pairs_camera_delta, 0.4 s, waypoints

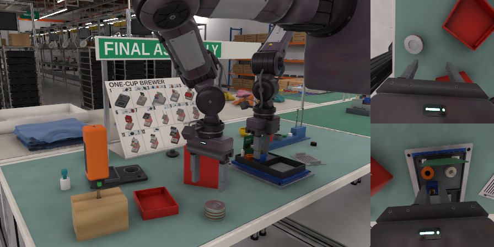R 243 97 966, -1 97 24, 79 -14 59, 29. L 58 145 756, -1 97 23, -74 -16 65, 73. Base. Camera 374, 1 -97 -23

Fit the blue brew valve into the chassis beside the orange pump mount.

R: position x=-1 y=+5 z=+1 rotation rx=-0.7 ry=+0.0 rz=+0.0 grip=-10 | L: position x=-1 y=+0 z=-1 | base forward=+0 left=+0 turn_left=+0.0
